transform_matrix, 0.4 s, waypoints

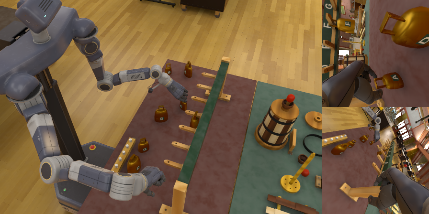R 638 -298 311, 34 1 -94, -3 100 0, 18, tips 15 24 125, 15 70 125, 6 43 74, -10 40 66, -22 39 60. L 546 383 89, 40 50 -77, -78 63 0, 20, tips 15 -22 124, 15 -71 126, 6 -44 74, -10 -40 66, -21 -39 60. Base. Camera 815 -703 1256, -24 62 -75, 93 36 0
right matrix: -0.941 -0.034 0.336 0.638 -0.032 0.999 0.010 -0.298 -0.336 -0.001 -0.942 0.311; gripper: 0.018; thumb: 0.015 0.024 0.125; index: 0.015 0.070 0.125; middle: 0.006 0.043 0.074; ring: -0.010 0.040 0.066; little: -0.022 0.039 0.060
left matrix: -0.482 -0.777 0.405 0.546 -0.595 0.629 0.501 0.383 -0.644 0.000 -0.765 0.089; gripper: 0.020; thumb: 0.015 -0.022 0.124; index: 0.015 -0.071 0.126; middle: 0.006 -0.044 0.074; ring: -0.010 -0.040 0.066; little: -0.021 -0.039 0.060
base: 0.000 0.000 0.000

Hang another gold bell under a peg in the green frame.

right matrix: -0.941 -0.034 0.336 0.637 -0.033 0.999 0.010 -0.298 -0.336 -0.002 -0.942 0.312; thumb: 0.016 0.023 0.125; middle: 0.006 0.044 0.074; ring: -0.010 0.040 0.065; little: -0.021 0.039 0.059
left matrix: -0.482 -0.777 0.405 0.546 -0.595 0.629 0.500 0.382 -0.644 0.000 -0.765 0.085; gripper: 0.000; thumb: 0.015 -0.028 0.124; index: 0.015 -0.061 0.125; middle: 0.006 -0.044 0.075
